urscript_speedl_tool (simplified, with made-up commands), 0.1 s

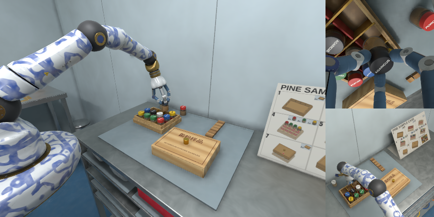R -4 308 820, 27 96 -8, 91 -28 -30, 31, tips 0 -22 146, 20 12 146, -21 12 146. Base. Camera 1282, -2 39 92, 100 5 0

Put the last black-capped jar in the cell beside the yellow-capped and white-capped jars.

speedl(in_tool([0.000, 0.000, 0.000, 0.00, 0.00, 0.00]), a=5)
rq_move(226)
set_thumb([0.000, 0.000, 0.000])
set_index([0.000, 0.000, 0.000])
set_middle([0.000, 0.000, 0.000])
set_base([0.000, 0.000, 0.00])
